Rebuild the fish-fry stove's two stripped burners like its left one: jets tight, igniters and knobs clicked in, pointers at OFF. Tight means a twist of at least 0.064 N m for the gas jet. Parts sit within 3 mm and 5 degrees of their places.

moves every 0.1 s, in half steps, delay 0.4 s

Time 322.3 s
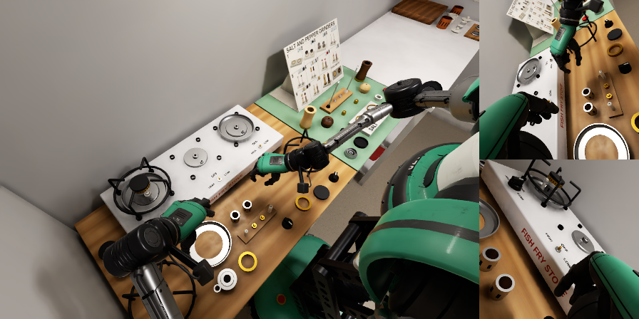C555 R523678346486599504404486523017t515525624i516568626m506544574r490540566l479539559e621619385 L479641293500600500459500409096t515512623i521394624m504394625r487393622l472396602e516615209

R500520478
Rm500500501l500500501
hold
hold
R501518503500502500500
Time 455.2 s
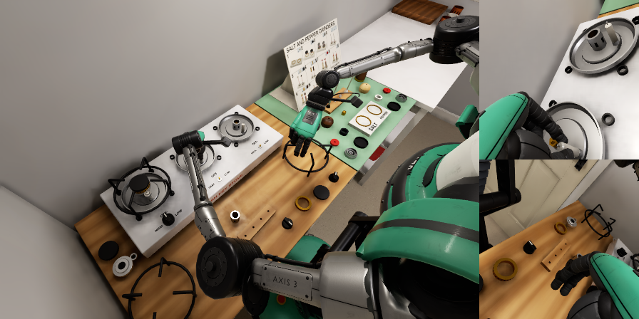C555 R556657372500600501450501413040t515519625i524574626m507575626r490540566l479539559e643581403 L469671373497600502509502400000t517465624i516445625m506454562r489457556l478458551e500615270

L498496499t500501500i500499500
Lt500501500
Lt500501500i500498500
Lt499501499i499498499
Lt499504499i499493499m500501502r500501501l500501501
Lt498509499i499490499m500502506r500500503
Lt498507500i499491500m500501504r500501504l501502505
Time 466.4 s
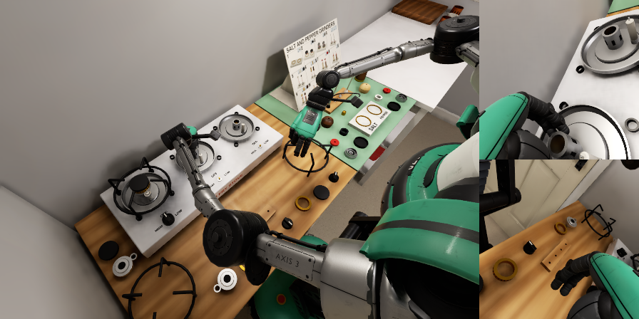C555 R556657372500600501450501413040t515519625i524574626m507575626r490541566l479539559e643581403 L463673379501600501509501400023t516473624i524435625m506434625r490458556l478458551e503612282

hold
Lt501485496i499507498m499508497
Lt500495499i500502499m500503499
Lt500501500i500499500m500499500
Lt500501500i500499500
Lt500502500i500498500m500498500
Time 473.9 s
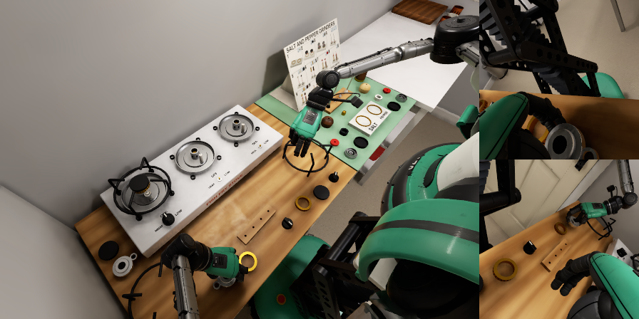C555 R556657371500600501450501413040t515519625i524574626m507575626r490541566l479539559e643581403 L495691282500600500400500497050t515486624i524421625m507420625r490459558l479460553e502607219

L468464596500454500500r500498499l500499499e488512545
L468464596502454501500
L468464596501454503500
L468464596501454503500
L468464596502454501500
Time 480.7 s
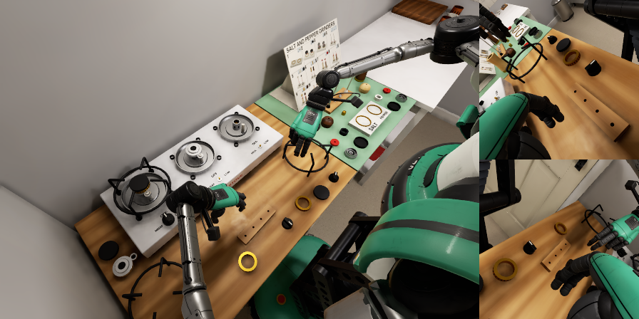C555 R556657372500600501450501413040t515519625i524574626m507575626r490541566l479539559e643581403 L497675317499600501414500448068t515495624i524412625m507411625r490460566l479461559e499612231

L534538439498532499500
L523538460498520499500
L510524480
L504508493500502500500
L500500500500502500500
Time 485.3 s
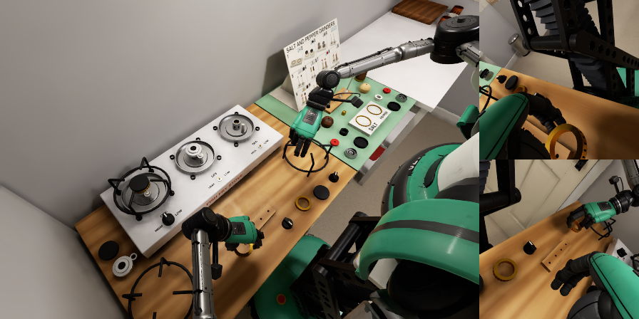C555 R556657372500600501450501413040t515519625i524574626m507575626r490541566l479539559e643581403 L505679302500600500404500471050t515486624i524421625m507421625r490457556l478458551e501609222

L452474588502454501500
L452474588502454501500
L450474589501454503500
L450474589501454503500t503478496
L451474590502454501500
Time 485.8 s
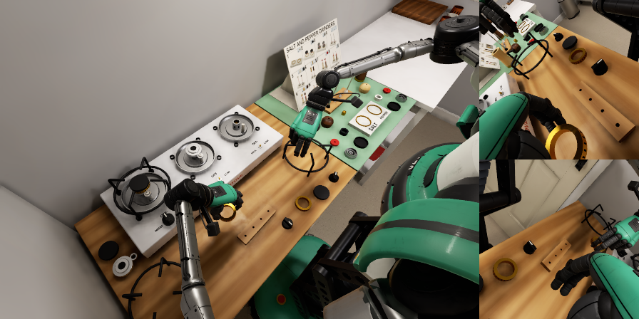C555 R556657372500600501450501413040t515519625i524574626m507575626r490540566l479539559e643581403 L492672326501600500425500434050t515486624i524421625m507421625r490457556l478458551e498613235

L451474590501454503500
L450474589501454503500
L450474589501454503500
L451478590501454503500
L451480590501454503500
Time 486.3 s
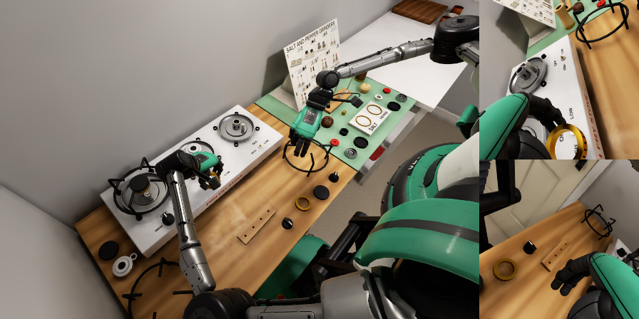C555 R556657372500600501450501413040t515519625i524574626m507575626r490540566l479539559e643581403 L478665351501600499459500409050t516486624i524421625m507421625r490457556l478458551e497614253

L457492579501458503500
L467508560501468503500
L479516536501480503500
Lt501479496
L497504501
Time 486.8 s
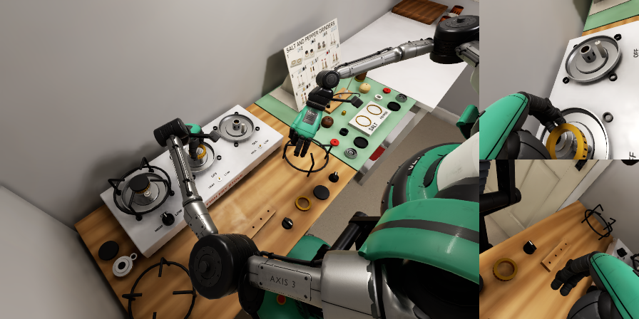C555 R556657372500600501450501413040t515519625i524574626m507575626r490541566l479539559e643581403 L466660374502600500500500400050t516486624i524421625m507421625r490457556l478458551e498610274

hold
hold
L500504500501500503500
L497508501500500504500
L498514499
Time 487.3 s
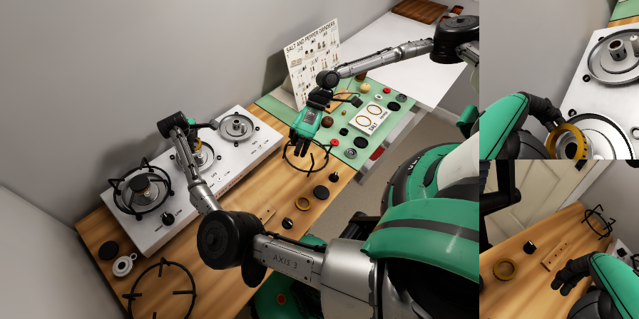C555 R556657372500600501450501413040t515519625i524574626m507575626r490541566l479539559e643581403 L463662379501600500509500400050t516486624i524421625m507421625r490457556l478458551e500609280

L500518500
L501520498
L500516500
hold
hold
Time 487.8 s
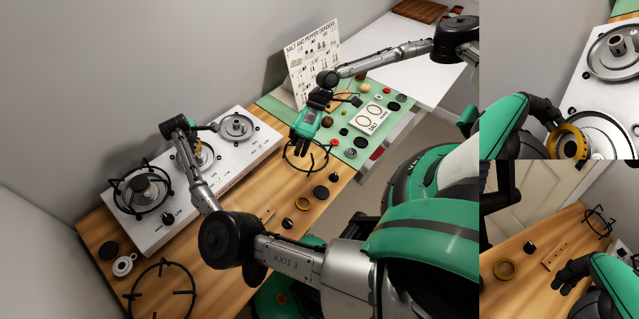C555 R556657372500600501450501413040t515519625i524574626m507575626r490541566l479539559e643581403 L462666379499600500509500400050t516486624i524421625m507421625r490457556l478458551e501610280

hold
L501502498498500499500t500484498i499508499m500507499
Lt500494500i500503500m500502500
Lt500501500i500499500m500499500
Lt500501500i500499500m500499500
Lt500502500i500498500m500498500
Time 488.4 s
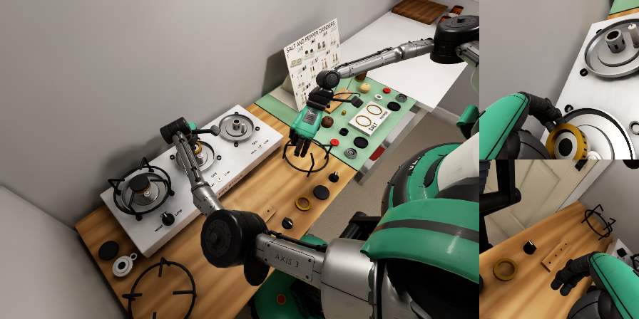C555 R556657372500600501450501413040t515519625i524574626m507575626r490541566l479539559e643581403 L462667379499600500509500400050t516486624i524421625m507421625r490457556l478458551e501610281

L500500500t500502500i500498500m500498500
Lt500506500i500494500m500495500r500501501l500501501
Lt500506500i500493500m500493500r500501502l501502504
Li500495500m500495500r500502506l500502503
Lt500502500r500501504l501502505
Lr500503504l500500503
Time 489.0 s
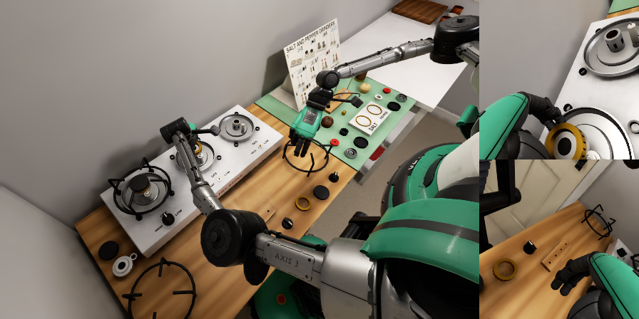C555 R556657372500600501450501413040t515519625i524574626m507575626r490541566l479539559e643581403 L463668379499600499509499400056t515489624i524418625m507418625r490457556l478458551e501610281

Lr500502503l500500503
Lr500501503l500500502
Lr500500502
Lt500499500r500500502l501500501
L500496500r500500502l501500501
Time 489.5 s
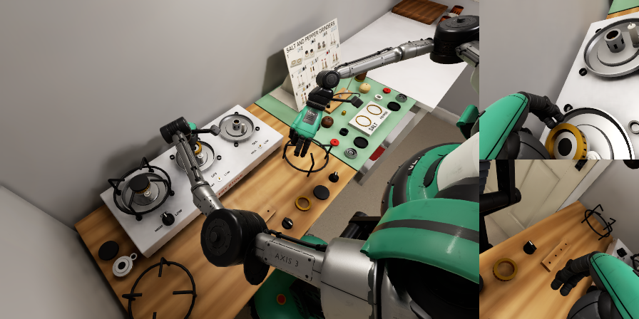C555 R556657372500600501450501413040t515519625i524574626m507575626r490540566l479539559e643581403 L463668379499600499509499400067t515495624i524412625m507413625r490461562l478460557e501610281

L500482500r500499501
L500464500r500499501l500501501
L498452499e484484487
L501448498
L500450500
L500458500
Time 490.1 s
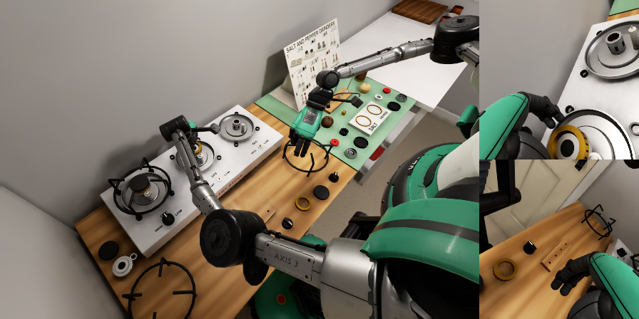C555 R556657372500600501450501413040t515519625i524574626m507575626r490541566l479539559e643581403 L463665379499600499509499400067t515494624i524412625m507413625r490460565l479460559e501610281

L500476500
L500492500
hold
hold
B500501500
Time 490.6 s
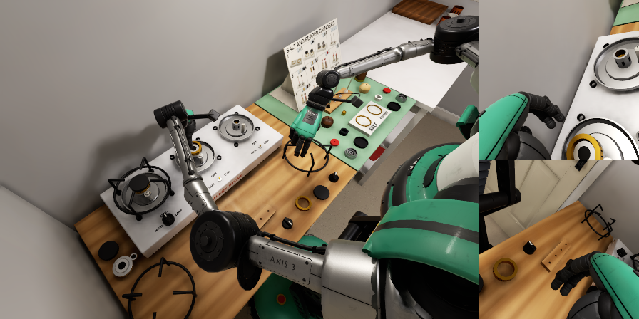C555 R556657372500600501450501413040t515519625i524574626m507575626r490541566l479539559e643581403 L462652379499600499509500400067t515494624i524412625m507413625r490460566l478461559e497606279

B500508500
B501521501
B501534501
B501542501
B501543502
B502536502
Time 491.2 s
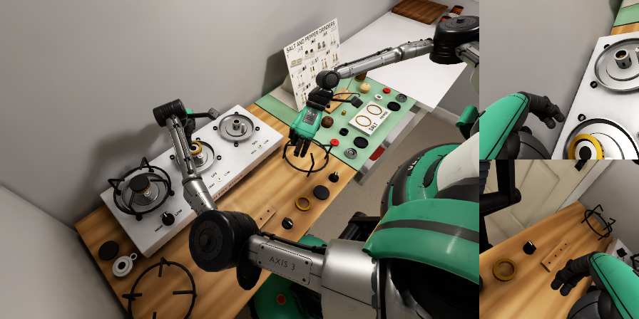C555 R555657371499600500450500413040t515519625i524574626m507575626r490540566l479539559e640581400 L462652378499600499509499400067t515494624i524412625m507413625r490460566l478461559e494606276

B501524501
B500510500
hold
hold
hold
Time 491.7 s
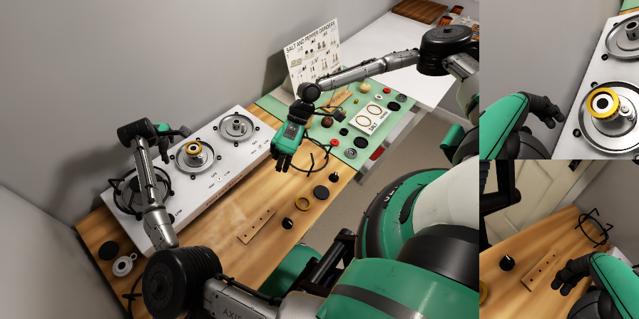C555 R539657355500600501451501413040t515519625i524574626m507575626r490541566l479539559e627581389 L445653362500600500510500400067t515494624i524412625m507413625r490460566l478461559e482606263

hold
hold
hold
hold
hold
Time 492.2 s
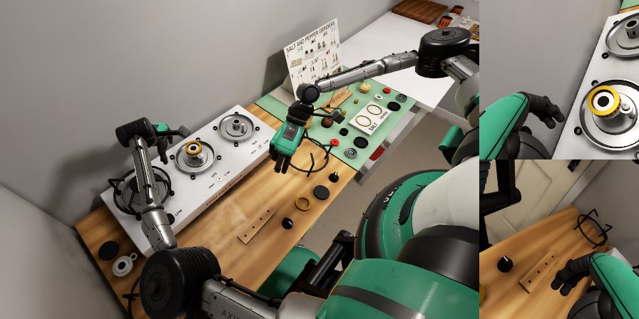C555 R539657355500600501450500413040t515519625i524574626m507575626r490541566l479539559e625581387 L445652362499600499509499400067t515494624i524412625m507413625r490460566l478461559e480606262

Le505506503
Le512516506
Le519522512
Le520524513
Le519518512
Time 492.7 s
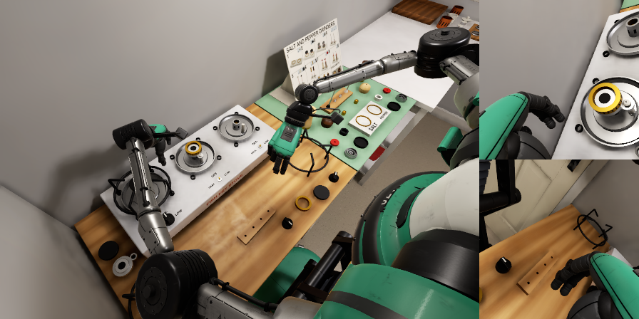C555 R539657355500600501450500413040t515519625i524574626m507575626r490541566l479539559e625581387 L445652362499600499510499400067t515494624i524412625m507413625r490460566l478461559e480606262

hold
hold
hold
hold
L498470499t500501500m500499500
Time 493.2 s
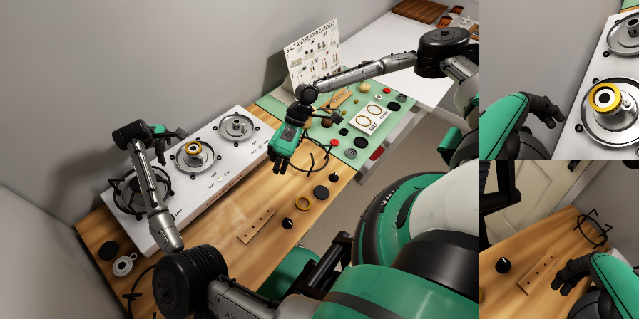C555 R538657355500600501450501413040t515519625i524574626m507575626r490541566l479539559e625581387 L444652361500600500510500400067t515494624i524412625m507413625r490460566l478461559e485611264

L500438500
L502412501
L502396501
L500388500
L498392495
